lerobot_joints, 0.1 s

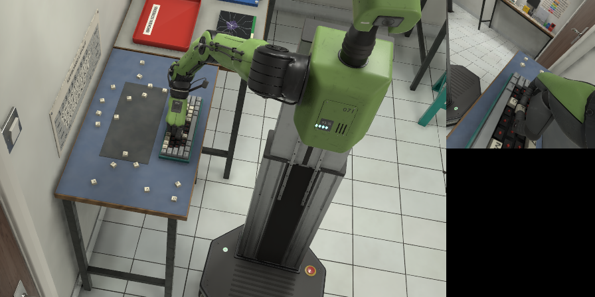R joints -59 30 37 60 28, -170 -432 27, 0 3 -100, 100 5 0, 5, tips 17 32 106, 18 60 108, 6 44 68, -10 42 60. Torso joints 895. Base. Camera 1012 -169 1517, -61 -5 -79, -22 97 10
{"j1.pos": -58.8, "j2.pos": 29.7, "j3.pos": 37.0, "j4.pos": 59.6, "j5.pos": 28.2, "grip.pos": 5, "thumb_x.pos": 17.3, "thumb_y.pos": 31.8, "thumb_z.pos": 106.2, "index_x.pos": 18.4, "index_y.pos": 59.7, "index_z.pos": 108.4, "middle_x.pos": 6.3, "middle_y.pos": 44.3, "middle_z.pos": 67.7, "ring_x.pos": -9.9, "ring_y.pos": 41.6, "ring_z.pos": 60.2, "t1.pos": 895.2, "forward.pos": 0.0, "left.pos": 0.0, "turn_left.pos": 0.0}

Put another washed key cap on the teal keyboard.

{"j1.pos": -58.9, "j2.pos": 29.7, "j3.pos": 37.0, "j4.pos": 59.5, "j5.pos": 28.2, "grip.pos": 9, "thumb_x.pos": 17.3, "thumb_y.pos": 28.8, "thumb_z.pos": 106.2, "index_x.pos": 18.1, "index_y.pos": 61.8, "index_z.pos": 108.4, "middle_x.pos": 6.3, "middle_y.pos": 44.3, "middle_z.pos": 67.0, "ring_x.pos": -9.9, "ring_y.pos": 41.5, "ring_z.pos": 60.2, "t1.pos": 895.2, "forward.pos": 0.0, "left.pos": 0.0, "turn_left.pos": 0.0}
